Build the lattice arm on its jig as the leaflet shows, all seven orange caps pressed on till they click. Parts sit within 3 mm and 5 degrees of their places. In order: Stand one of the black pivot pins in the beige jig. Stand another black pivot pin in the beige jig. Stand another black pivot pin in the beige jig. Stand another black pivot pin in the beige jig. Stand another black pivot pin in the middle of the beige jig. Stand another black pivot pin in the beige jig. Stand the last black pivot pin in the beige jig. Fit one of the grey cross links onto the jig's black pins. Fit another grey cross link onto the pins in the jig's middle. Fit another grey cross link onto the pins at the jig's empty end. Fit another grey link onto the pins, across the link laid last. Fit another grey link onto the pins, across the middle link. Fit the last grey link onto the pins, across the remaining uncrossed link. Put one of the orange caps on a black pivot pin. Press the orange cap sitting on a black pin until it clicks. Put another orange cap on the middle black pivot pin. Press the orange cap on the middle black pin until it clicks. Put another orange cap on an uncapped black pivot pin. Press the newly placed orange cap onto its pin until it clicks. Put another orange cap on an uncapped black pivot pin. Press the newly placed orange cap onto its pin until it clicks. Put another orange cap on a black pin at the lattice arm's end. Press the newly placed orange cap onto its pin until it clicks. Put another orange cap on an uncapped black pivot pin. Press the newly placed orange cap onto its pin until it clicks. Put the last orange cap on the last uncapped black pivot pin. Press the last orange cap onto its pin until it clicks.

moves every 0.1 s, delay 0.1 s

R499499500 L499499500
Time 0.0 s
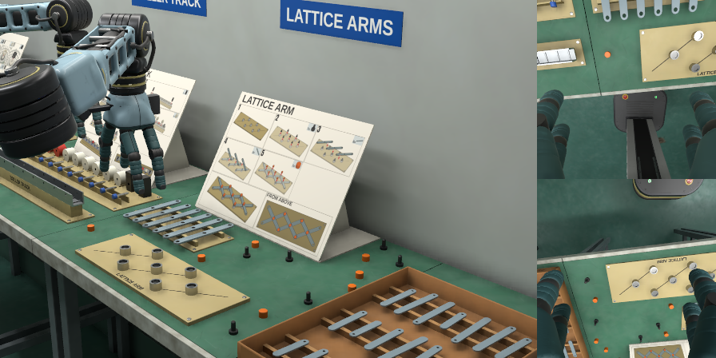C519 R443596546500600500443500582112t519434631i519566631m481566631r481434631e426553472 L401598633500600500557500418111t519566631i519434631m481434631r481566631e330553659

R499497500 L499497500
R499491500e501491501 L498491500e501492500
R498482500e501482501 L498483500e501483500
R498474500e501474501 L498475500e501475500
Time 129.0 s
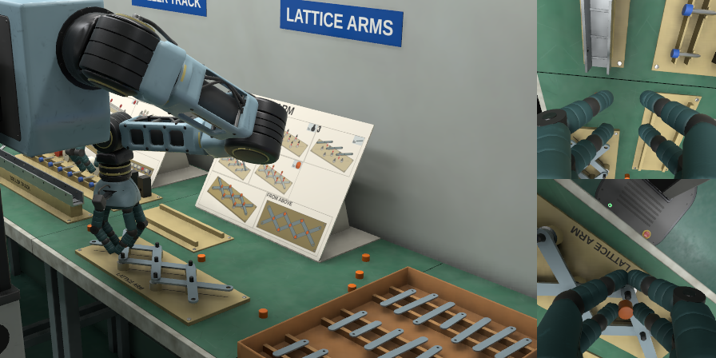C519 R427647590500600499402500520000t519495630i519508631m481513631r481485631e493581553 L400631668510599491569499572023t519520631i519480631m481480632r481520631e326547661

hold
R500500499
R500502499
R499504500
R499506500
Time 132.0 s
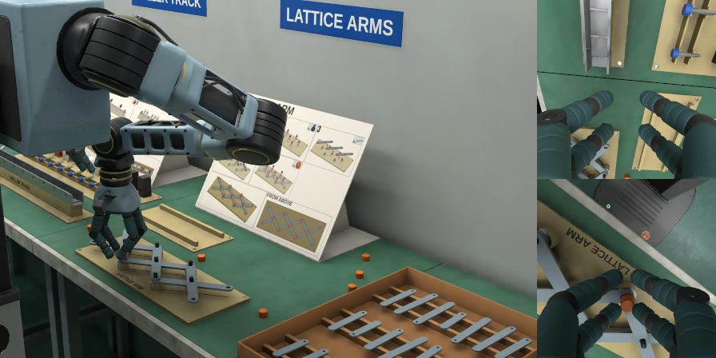C519 R427649590499600498402499520002t519492632i519510631m481512631r481488631e493581553 L400631668510599491569500572023t519520631i519480631m481480632r481520631e325547661

Ri500494499m500496500r500504500
R500502499i500496499m500496500r500504500
R500504499t500502499i500496499m500496500r500504500
R500505499m500496500r500504500
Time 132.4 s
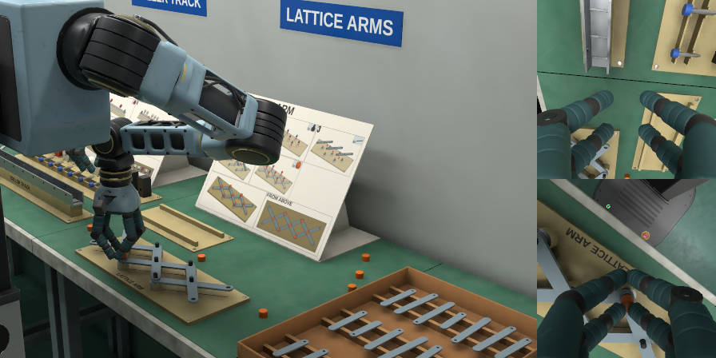C519 R427649590499600498402499520000t519494632i519507631m481508631r481492631e493581553 L400631668510599491569499572023t519520631i519480631m481480632r481520631e325547661

R500506498t500504498i500496498m500497499r500503499
R500507498t500505498i500494497m500496498r500505498
R500508499
hold
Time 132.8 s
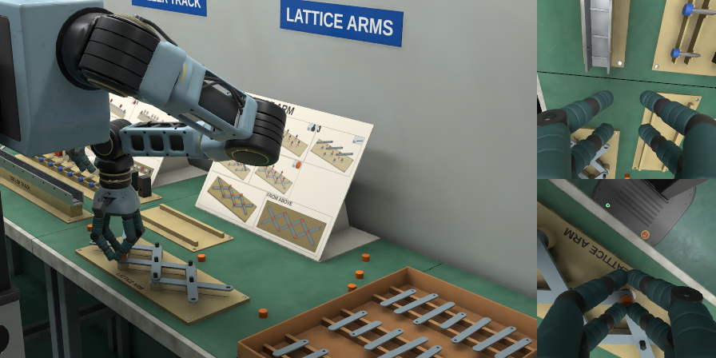C519 R427650590499600499402499519000t519495631i519507631m481508631r481492631e493581553 L400631668510599491569499572023t519520631i519480631m481480632r481520631e326547661

R501505499r500504499
R501502499t500500499i500498498m500499499r500500499
R501499499t500491500i500507500m500505500r500493501
Rt500486500i500512500m500510501r500489501
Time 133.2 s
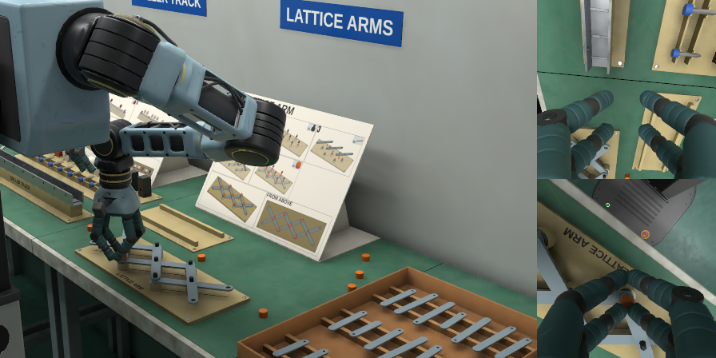C519 R427650590499600499402499520000t519493631i519508631m481508630r481492630e493581553 L400631668510599491569500572023t519520631i519480631m481480632r481520631e326547661

R500499498m500512501r500488501
hold
Ri500503500m500504500r500496500
Rm500501500r500499500
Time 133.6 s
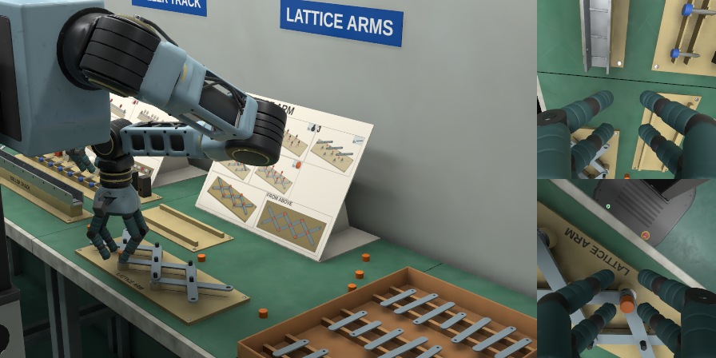C519 R427650590499600498402499520021t519481631i519519631m481519631r481481631e493581553 L400631668510599491569499572023t519520631i519480631m481480632r481520631e325547661

R500498499
R500489499
R503480500500501500500
R517482507502506499500
R535492515503512498500
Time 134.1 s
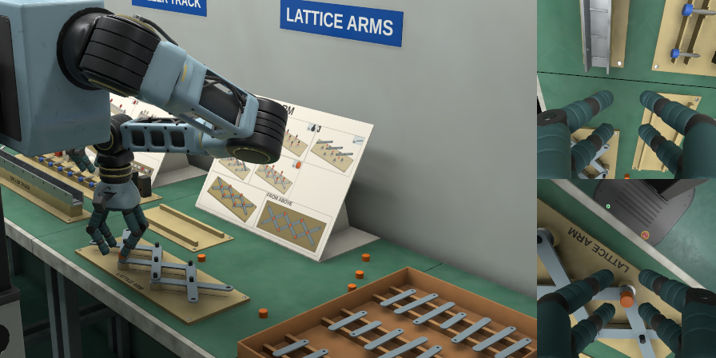C519 R428646590499600498402499520022t519481631i519519631m481519631r481481631e494580553 L400631668510599491569500572023t519520631i519480631m481480632r481520631e325547661

R547502521505517498500
R552508523505519498500
R553511523505519497500
R553511523505519497500
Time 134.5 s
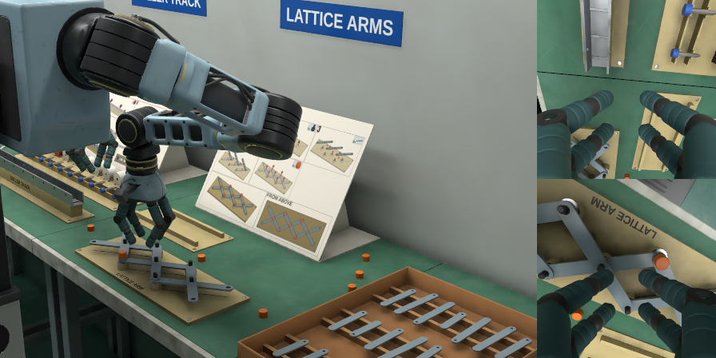C519 R442645598501600503407500537022t519481631i519519631m481519631r481481631e499577548 L401631668510599491569499572023t519520631i519480631m481480632r481520631e325547661

R552512523506519496500
R551513523505518496500e504497493
R542514518504515496500e502498498
R531513513503511497500
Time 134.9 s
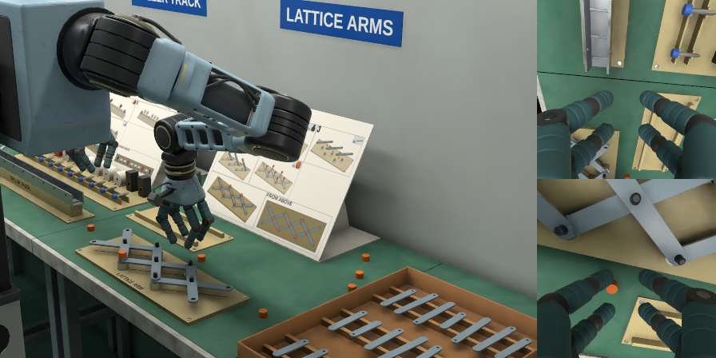C519 R463651609506599509420500560022t519481631i519519631m481519631r481481631e502576543 L400631668511599491569499572023t519520631i519480631m481480632r481520631e325547661

R517508507503506498500
R507503502
hold
R500500499
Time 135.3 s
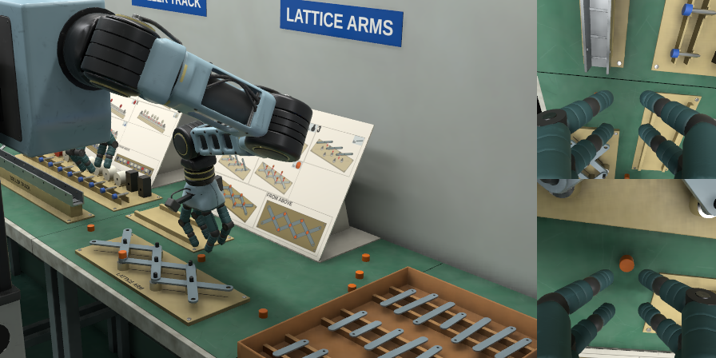C519 R469653612509599511425500566022t519481631i519519631m481519631r481481631e502577543 L400631668510599491569499572023t519520631i519480631m481480632r481520631e325547661

R500500499500500500500
hold
R500501499
R499506499
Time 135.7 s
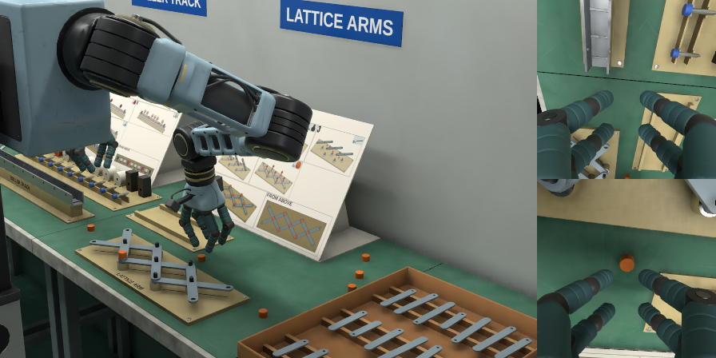C519 R469653612509599511425500566022t519481631i519519631m481519631r481481631e502577543 L400631668510599491569500572023t519520631i519480631m481480632r481520631e325547661

R498511498
R498515498
R499515498
R500511498
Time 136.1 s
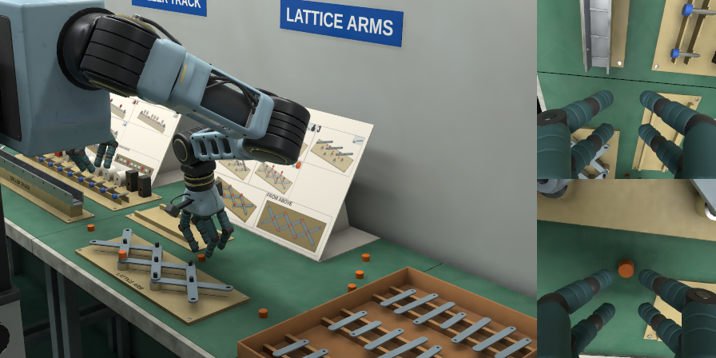C519 R468657612509599510425500566022t519481631i519519631m481519631r481481631e501578544 L400631668510599491569499572023t519520631i519480631m481480632r481520631e325547661

hold
hold
Rt500505500i500495500m500495500r500505500
hold
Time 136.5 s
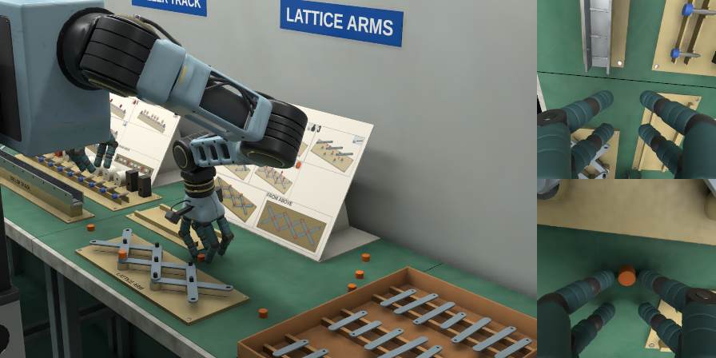C519 R469659612509599510425500566021t519481631i519519631m481519631r481481631e500579544 L400631668511599491569499572023t519520631i519480631m481480632r481520631e325547661

Ri500495500
Rt500505500i500495500m500495500r500505500
R499501500t500506500i500495500m500495500r500505500
Rt500501500i500499500r500505500
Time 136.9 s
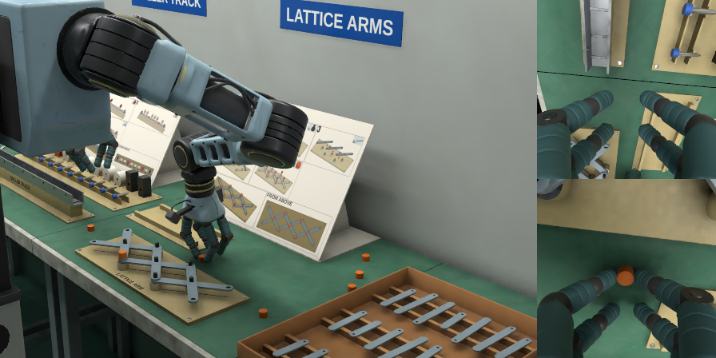C519 R469659612509599510425500566013t519484632i519514632m481513631r481487631e500579544 L401631668510599491569499572023t519520631i519480631m481480632r481520631e325547661

Rm500495500r500505500
Rm500495500r500505500
Rr500505500
Rm500495500r500505500
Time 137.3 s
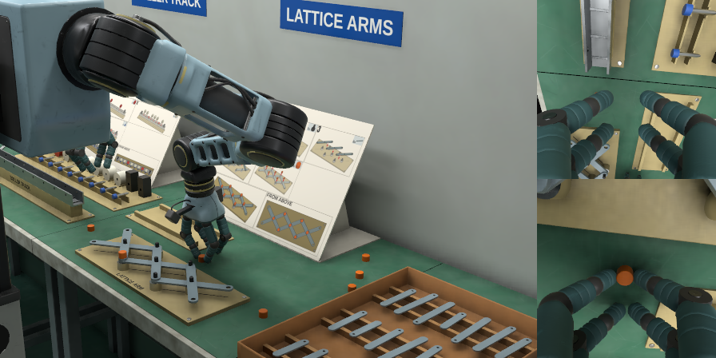C519 R469659612509599510425500566014t519483632i519514632m481508631r481493631e500579544 L400631668510599491569499572023t519520631i519480631m481480632r481520631e325547661

Rt500504498i500495498m500497498r500503498
Rt500507497i500490496m500493496r500507496
Rt500510496i500485494m500488493r500511493
Rm500489494r500511494
